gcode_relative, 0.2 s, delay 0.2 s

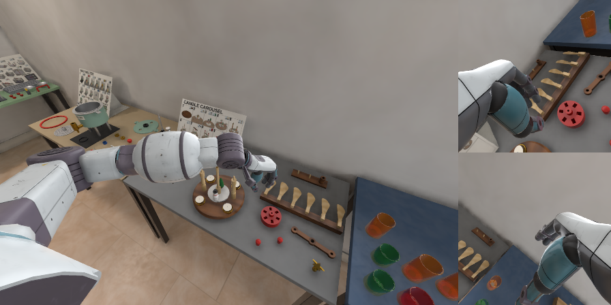R 560 -409 1332, 0 0 -100, 100 0 0, 119, tips 21 -14 152, 30 130 154, 6 130 155. L 566 48 990, 4 -4 -100, -76 64 -5, 28, tips 21 -34 153, 33 -82 154, 9 -82 154. Base. Head 18 42. Camera 106 26 1556, 71 23 -67, 31 -95 0

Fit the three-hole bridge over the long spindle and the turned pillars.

T2 G91 G1 X-7.1 Y-39.7 Z-26.2 A0.2 B0.4 C3.9 S28.0
